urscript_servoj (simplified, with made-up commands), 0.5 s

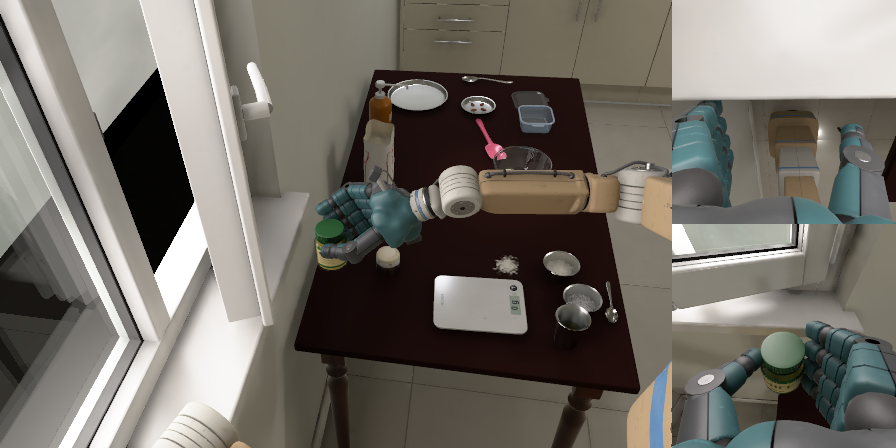R joints -3 59 105 46 -33 106, 602 -496 1104, 88 5 -46, 6 -100 -1, 55, tips 0 -42 180, 43 39 184, 14 39 184, -14 39 184, -43 39 184. L joints 56 -1 63 7 -115 108, 633 83 1064, 0 0 -100, 0 -100 0, 156, tips 0 97 180, 43 -93 183, 14 -93 183, -14 -93 183, -43 -93 183. Torso joints 660. Camera 390 362 1937, 18 -72 -67, -98 -19 -5
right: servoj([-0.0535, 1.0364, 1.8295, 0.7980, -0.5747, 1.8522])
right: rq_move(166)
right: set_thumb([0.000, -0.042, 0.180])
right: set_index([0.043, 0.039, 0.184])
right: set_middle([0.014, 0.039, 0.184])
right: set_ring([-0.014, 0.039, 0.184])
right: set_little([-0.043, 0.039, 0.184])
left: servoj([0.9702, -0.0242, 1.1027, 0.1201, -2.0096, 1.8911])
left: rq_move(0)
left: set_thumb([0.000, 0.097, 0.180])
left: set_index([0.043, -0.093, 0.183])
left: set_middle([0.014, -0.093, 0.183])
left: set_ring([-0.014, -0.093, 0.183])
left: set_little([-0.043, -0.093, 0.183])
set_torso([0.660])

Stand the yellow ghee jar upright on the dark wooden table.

right: servoj([-0.0543, 0.6573, 1.6425, 0.1123, -0.5618, 2.2028])
right: rq_move(190)
right: set_thumb([0.000, -0.022, 0.176])
right: set_index([0.043, 0.030, 0.182])
right: set_middle([0.014, 0.030, 0.182])
right: set_ring([-0.014, 0.030, 0.182])
right: set_little([-0.043, 0.030, 0.182])
left: servoj([0.9711, -0.0242, 1.1008, 0.1197, -2.0083, 1.8907])
